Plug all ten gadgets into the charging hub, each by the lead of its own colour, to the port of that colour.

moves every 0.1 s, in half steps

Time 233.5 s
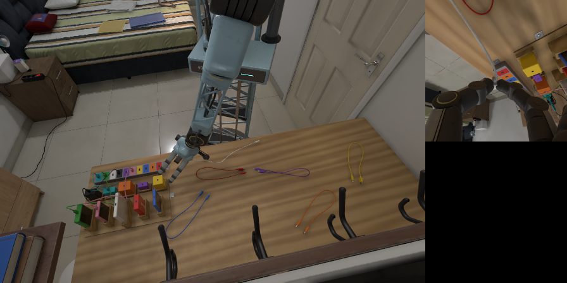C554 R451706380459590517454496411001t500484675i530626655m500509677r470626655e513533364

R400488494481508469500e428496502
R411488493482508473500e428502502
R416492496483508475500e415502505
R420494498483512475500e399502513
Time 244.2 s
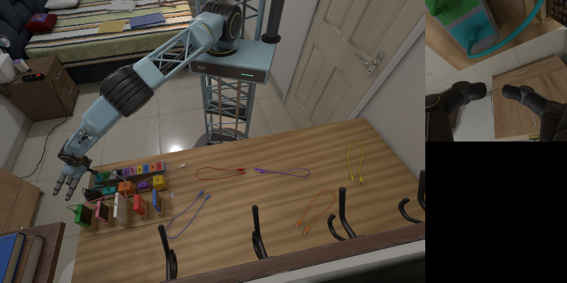C554 R318735371457590505470491405022t500473658i530623658m500519659r470623658e436597368

Rt500503500i500502499m500503501r500501499
hold
hold
R500498500
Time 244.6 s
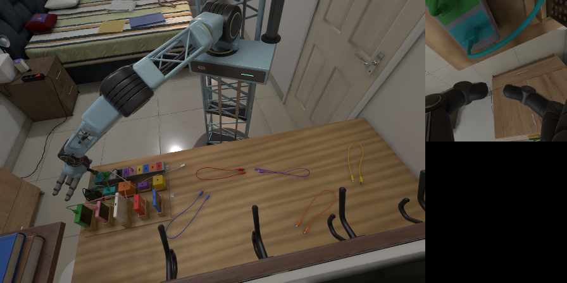C554 R318735371457590505470491405022t500476658i530625657m500521660r470625657e436597368

hold
Re502502499
Re503504498
Re504502499
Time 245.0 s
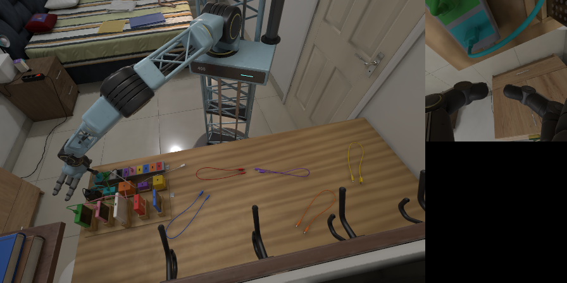C554 R318735371457590505470491405022t500476658i530625657m500522660r470625657e436597368

R500498500
Re506504498
R500496500e509508495
Re511512494
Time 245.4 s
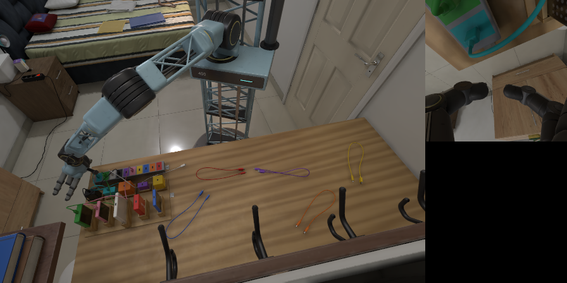C554 R318735371457590505470491405022t500476658i530625657m500522660r470625657e437598367

Re509508495
Re508510497
Re508514497
Re509512498
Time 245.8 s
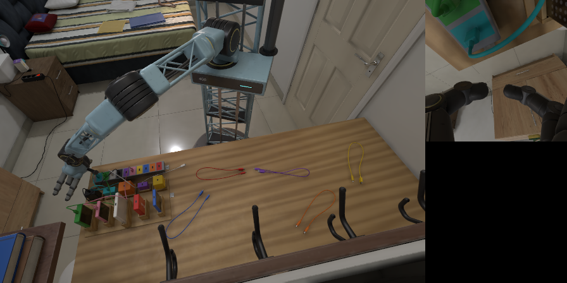C554 R318735371457590505470491405022t500476658i530625657m500522660r470625657e439600367

Re509512498
Re510514497
Re510514497
Re510514497
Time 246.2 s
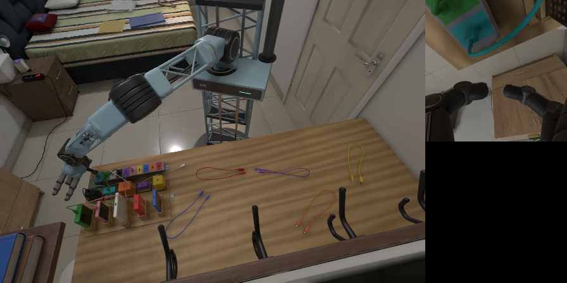C554 R318735371457590505470491405022t500476658i530625657m500522660r470625657e441603366

Re509516498
Re510516500
Re512516499
Re512518499
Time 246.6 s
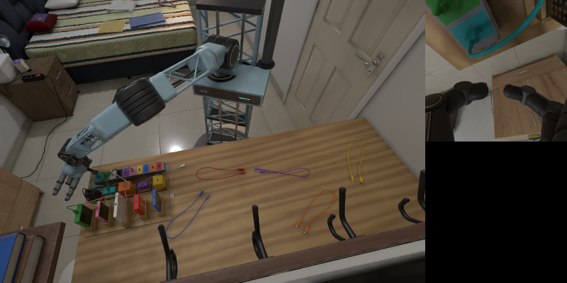C554 R318735371457590505470491405022t500476658i530625657m500522660r470625657e443606366

R500500500e510518500
Re510518500
Re510518500
Re510518500
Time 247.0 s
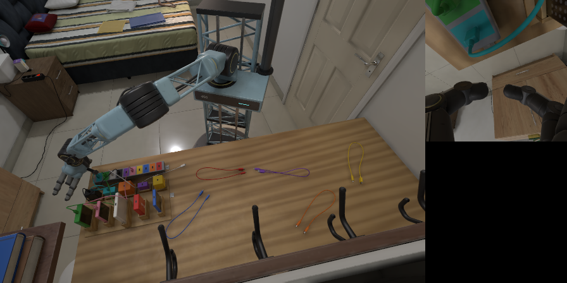C554 R318735371457590505470491405022t500476658i530625657m500522660r470625657e445609366

Re510518500
Re507514499
R500500503e506510501
R501502502e503510500
